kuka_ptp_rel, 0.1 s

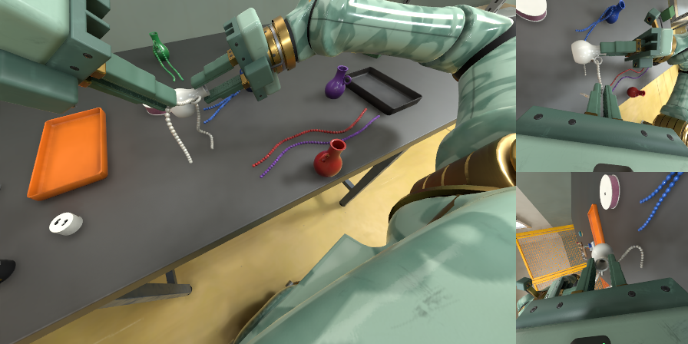R joints 121 78 -84 133 115 -35 -96, 547 -152 103, 45 80 -39, -10 -39 -92, 23. L joints 124 20 -65 111 -106 87 30, 492 -73 147, 8 -64 -76, -66 -61 44, 7. Torso joints 62. Camera 268 -45 272, 43 -35 -83, -63 -78 0

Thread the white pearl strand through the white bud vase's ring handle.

R: GRIP(0.0)
L: GRIP(16.0)
